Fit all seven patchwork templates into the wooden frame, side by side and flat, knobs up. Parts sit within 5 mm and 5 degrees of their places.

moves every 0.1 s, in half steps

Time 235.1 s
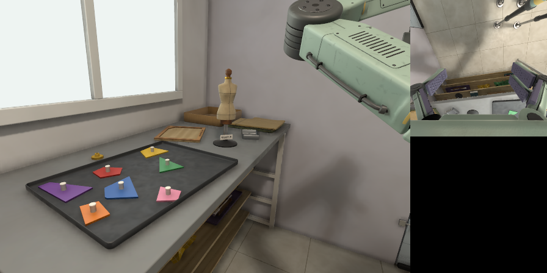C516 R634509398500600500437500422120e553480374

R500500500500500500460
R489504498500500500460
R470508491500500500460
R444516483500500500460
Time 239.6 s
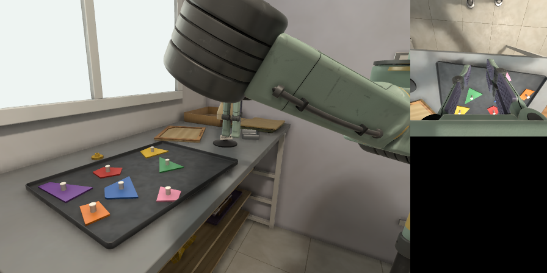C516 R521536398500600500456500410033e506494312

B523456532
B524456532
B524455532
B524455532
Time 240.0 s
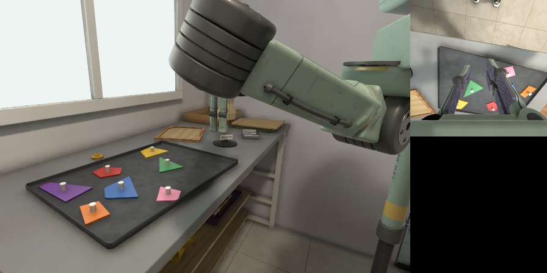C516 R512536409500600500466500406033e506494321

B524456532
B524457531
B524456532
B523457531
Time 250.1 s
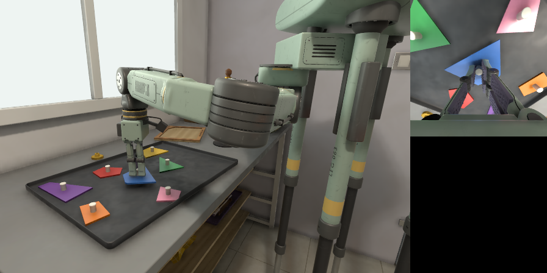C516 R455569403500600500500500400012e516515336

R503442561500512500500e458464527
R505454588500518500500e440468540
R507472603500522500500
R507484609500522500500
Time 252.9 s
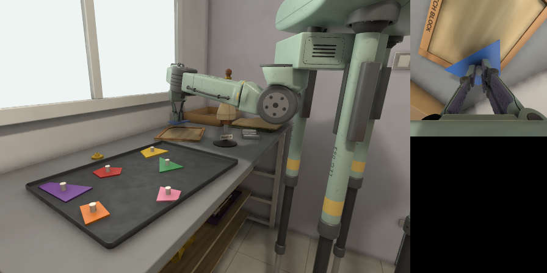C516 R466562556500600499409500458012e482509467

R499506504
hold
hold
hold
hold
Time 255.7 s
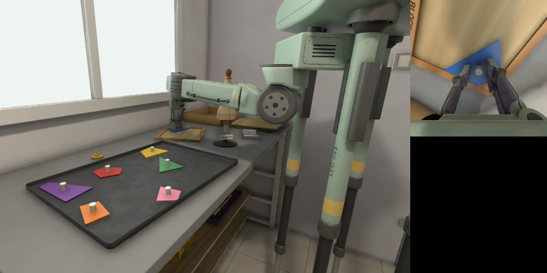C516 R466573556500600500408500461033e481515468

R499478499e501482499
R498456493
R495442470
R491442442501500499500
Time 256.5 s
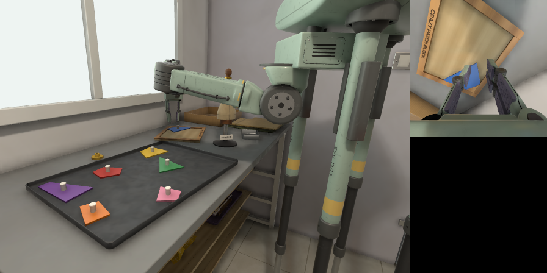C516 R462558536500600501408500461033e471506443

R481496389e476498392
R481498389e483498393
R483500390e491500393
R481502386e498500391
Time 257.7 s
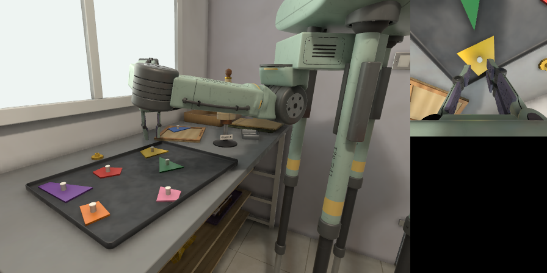C516 R451562466500600501408501461033e475510379

R497524492
R499508499499502501500
hold
R501500501500500500500
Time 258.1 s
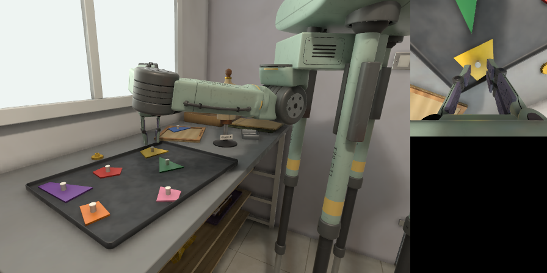C516 R451565465500600500408500462033e475512378

R500502500
R501512501
R504522501
R503530500
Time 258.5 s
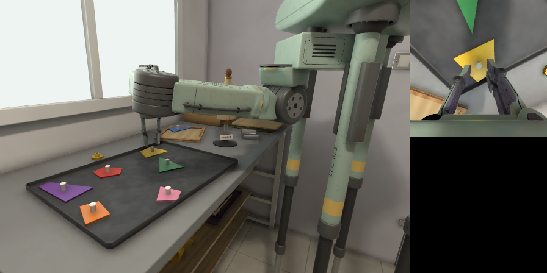C516 R451567465500600500408500461033e475513378

R500532500
R500526500
R500518500500500500467
R500510500
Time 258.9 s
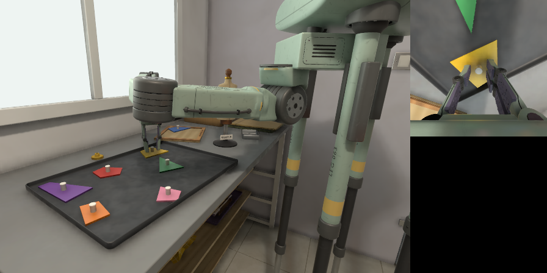C516 R451573465500600500408500461032e474516377

hold
hold
R501500501
hold
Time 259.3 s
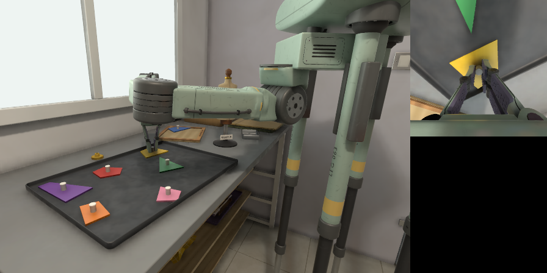C516 R451573465500600500408500461012e474517377

R500500500
R500498500
R500482500e500484503
R502462504500502500500e499476507
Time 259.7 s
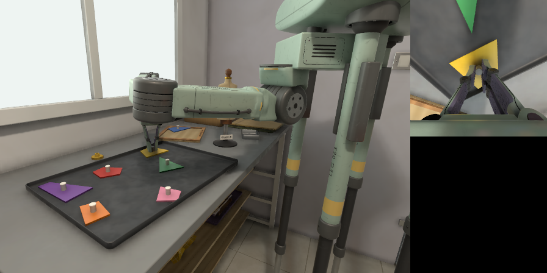C516 R451572465500600500408500461012e475515377

R509446520500510500500e494470521
R515440539500518500500e487468540
R525450564499526501500e480470559
R535468582500532500500e475484576
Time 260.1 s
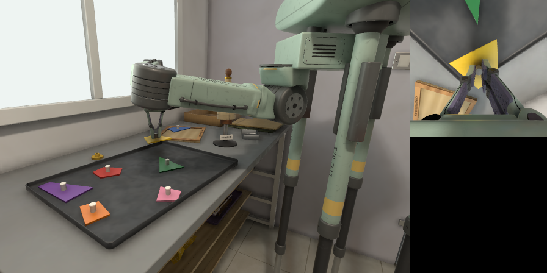C516 R455560473500600500404500473012e472509385

R539482592500534500500e476492584
R540490598500534500500e479494590
R540494595500534500500e484496590
R540496595501534499500e489500591
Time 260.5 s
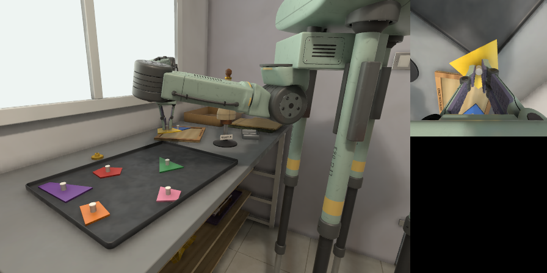C516 R463557494500600499400500499012e467507405

R540498595501534501500e494498591
R538498597501534501500e500496593
R540498595501534501500e504502592
R540500595501536499500e510504595
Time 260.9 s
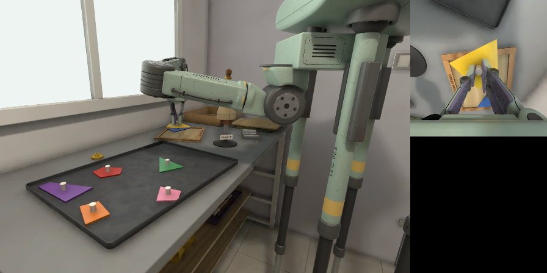C516 R470557512500600499402500521012e467507426

R540502595501536499500e515504594
R540502598501534501500e523500596
R540504598501534501500e528500593
R537506592501534501500
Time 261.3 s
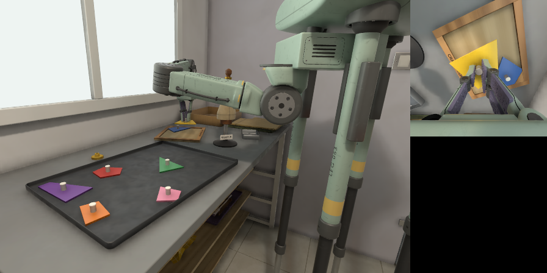C516 R479557533500600499411501546012e472507447

R536514587503534500500
R531522576503534500500
R518530548501528501500
R506532520501520501500
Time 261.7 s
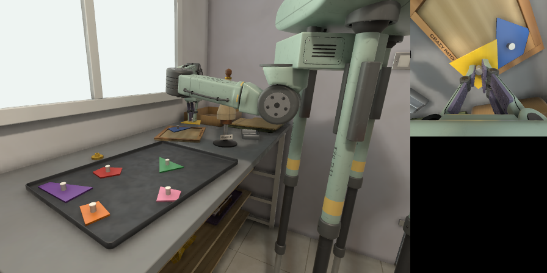C516 R487561551501600500426501568012e479511462

R499520504
hold
R500500500500500500500
hold
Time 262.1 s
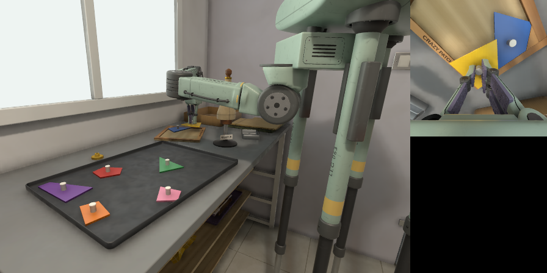C516 R487564552500600500431500572012e479512463

R500502500
R500512500500504500500e500498500
R501522499500506500500
R501526499
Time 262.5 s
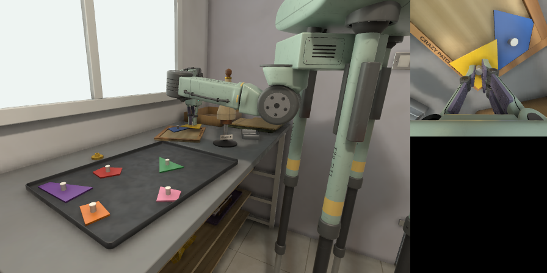C516 R487567552500600500433500574012e478513463

R500526500500502500500
R500522500
R501514501
R502508504
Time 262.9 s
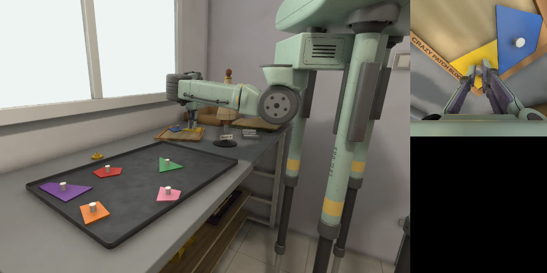C516 R487572552500600500433500574012e478515463

R503504506
R503504506
hold
R501502501
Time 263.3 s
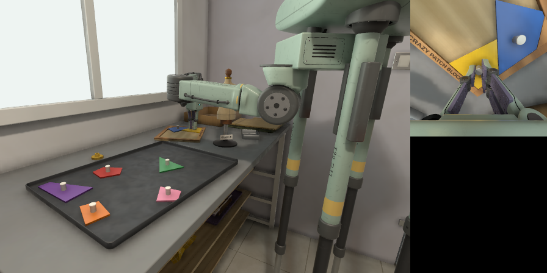C516 R488572553500600500433500575012e479516464

hold
hold
R500502500500500500520
hold
hold
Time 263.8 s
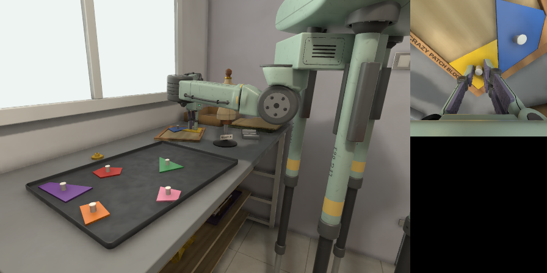C516 R488573553500600500433500575024e479516464

R500500500
hold
hold
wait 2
R499478499
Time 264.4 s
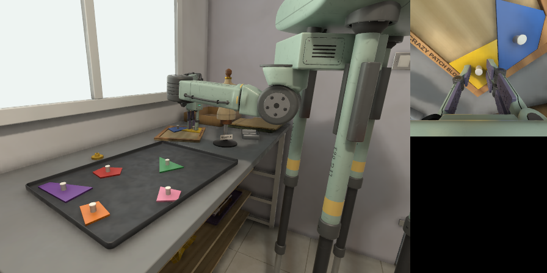C516 R488572553500600500433500575032e479516464

R497458492
R490446463500498500500e483470465
R482448431500496500500e468470434
R476462409500496500500e461478408
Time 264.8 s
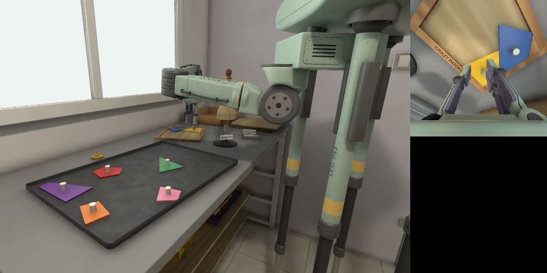C516 R486563546500600500432500574032e475511456

R473476395500494500500e460488396
R473486389499494499500e466494393
R473490389499494499500e473498392
R471494388499494499500e480500390
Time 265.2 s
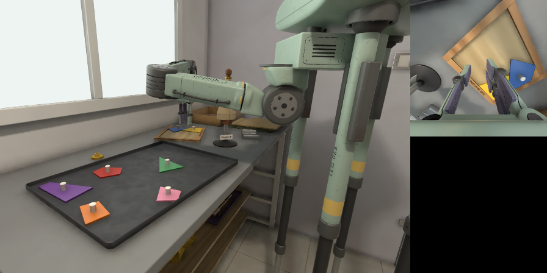C516 R479558520499600501429499570032e468509433

R471496388499494499500e487502389
R471498388499494499500e494506390
R471498388499494499500e502504390
R473498389499494499500e510506394
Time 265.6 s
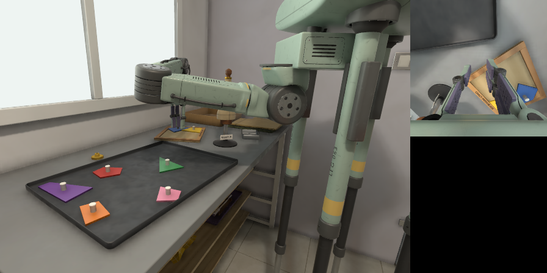C516 R473558495500600501426499567032e467509409

R473498392499494499500e517506395
R473498392499494499500
R473500389499494499500
R473500389499494499500e539504397
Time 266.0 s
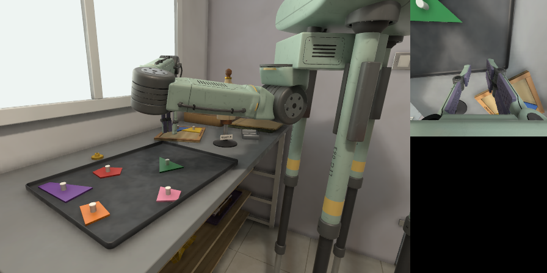C516 R467557472500600501423499564032e472512385

R471500388497494500500e552474395
R471500388497494500500e558474401
R473500392499494499500e558498409
R471500393500494500500e559512420
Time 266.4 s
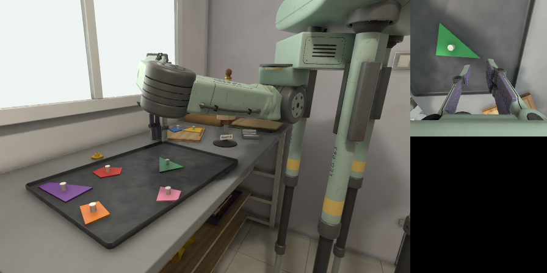C516 R462557450500600501420500561032e484510363

R471500390499494501500e563510425
R473500389497494500500e564512429
R474502390499494499500e568492440
R471502393499494499500e571474446
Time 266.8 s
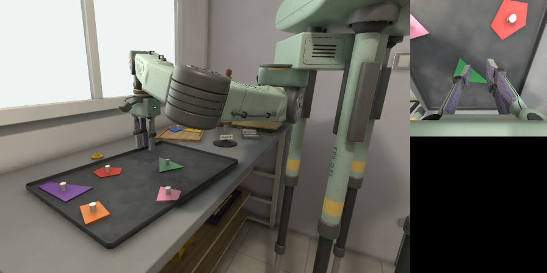C516 R455558423500600501417500556032e499511348

R473500392500494500500e567488453
R473502392499494501500e561502459
R473504392499494501500e554512466
R471502390500494500500e549512472
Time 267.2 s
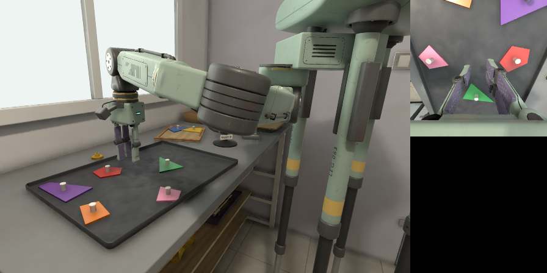C516 R449558399500600501415499553032e512511338

R471504393500494500500e545508476
R473506392497494500500e536508482
R473508392497494500500e529506486
R474510399499494501500e524506489
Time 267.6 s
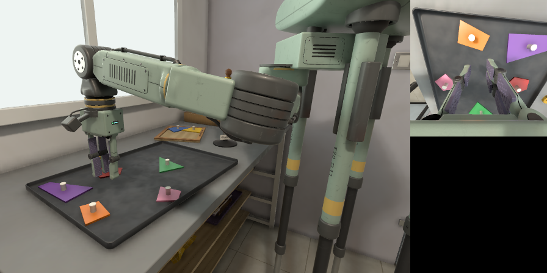C516 R444559378501600501413500549032e521513334

R476516409499494501500e520510491
R484526438
R491532466499498501500
R497520489499498501500
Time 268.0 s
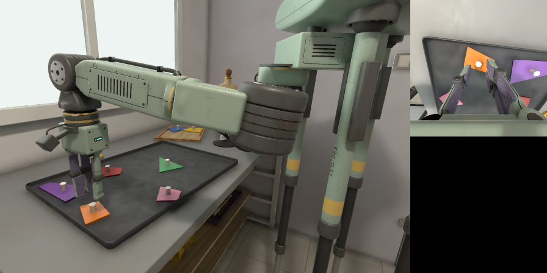C516 R440564364500600501411500546032e524516332

R499506499
hold
hold
R500510500
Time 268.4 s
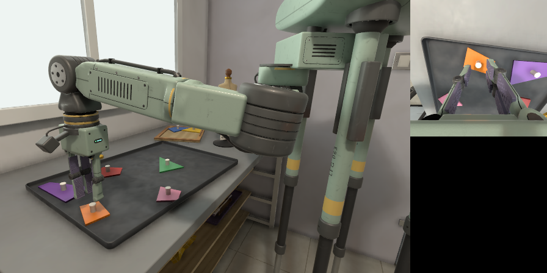C516 R440565364500600500411500546032e524516332

R500522500
R500530500
R500530500
R501524499
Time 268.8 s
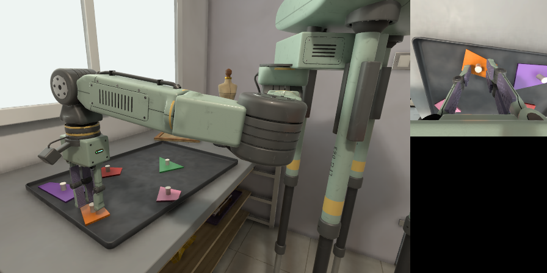C516 R440571364500600500411500546032e524520332

R501518499500500500468
R500512500
hold
hold
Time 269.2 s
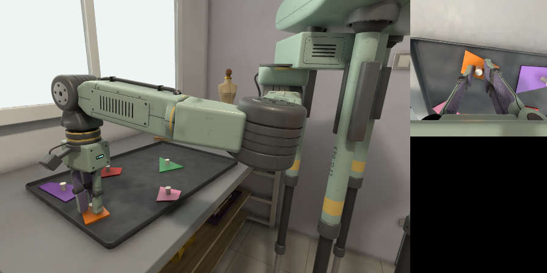C516 R440573364500600500411500546021e525521332

hold
hold
hold
hold
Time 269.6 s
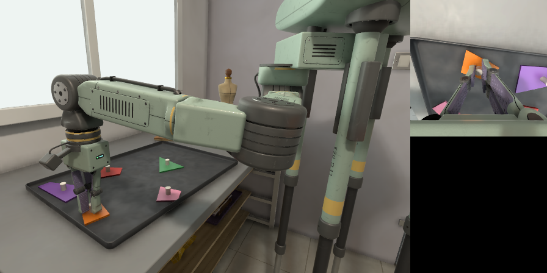C516 R440573364500600500411500546012e525521332

R501480501e497482500
R502460507499498499500e494470503
R508446527499490499500e493466504
R516446548500482500500
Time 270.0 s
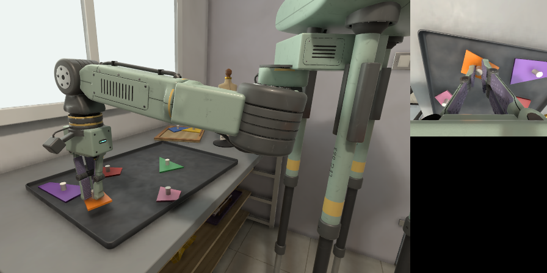C516 R441565367500600499409500541011e524516332

R520456566500472500500
R523472577501466499500
R525486581501464499500e479482511
R524490583501464499500e479480511
